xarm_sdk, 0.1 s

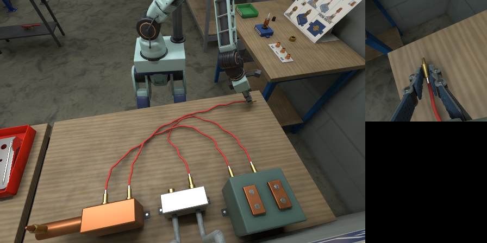R 317 467 903, 3 52 -85, 100 -4 1, 15. Base. Camera 907 104 1592, -57 3 -82, 7 100 -2
arm.set_servo_cartesian([316.9, 466.5, 902.9, 179.6, -31.4, 88.0])
arm.set_gripper_position(94)
base.move(0.0, 0.0, 0.0)

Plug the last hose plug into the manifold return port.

arm.set_servo_cartesian([322.3, 454.2, 940.9, 179.5, -31.4, 83.4])
arm.set_gripper_position(0)
